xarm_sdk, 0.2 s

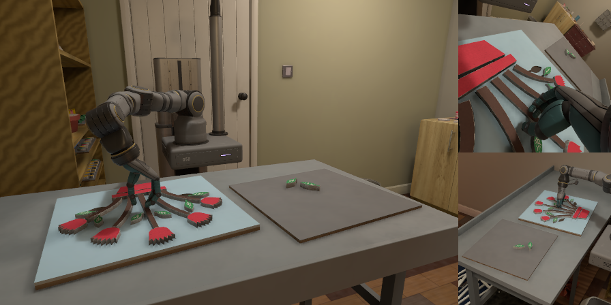R 513 -225 43, 2 -24 -97, -6 97 -24, 19, tips 13 24 104, 17 57 105, 4 55 106. Base. Camera 1211 -233 329, -92 32 -24, 33 94 -2
arm.set_servo_cartesian([513.1, -224.7, 42.7, -166.3, 0.2, -176.3])
arm.set_gripper_position(202)
arm.move_thumb(12.6, 24.0, 104.2)
arm.move_index(17.5, 56.8, 105.3)
arm.move_middle(3.6, 54.8, 105.7)
base.move(0.0, 0.0, 0.0)

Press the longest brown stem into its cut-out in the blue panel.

arm.set_servo_cartesian([512.0, -224.2, 60.6, -166.3, 0.3, -176.3])
arm.set_gripper_position(204)
arm.move_thumb(12.7, 23.9, 104.2)
arm.move_index(17.5, 55.7, 105.8)
arm.move_middle(3.6, 55.5, 105.8)
base.move(0.1, 0.0, 0.0)
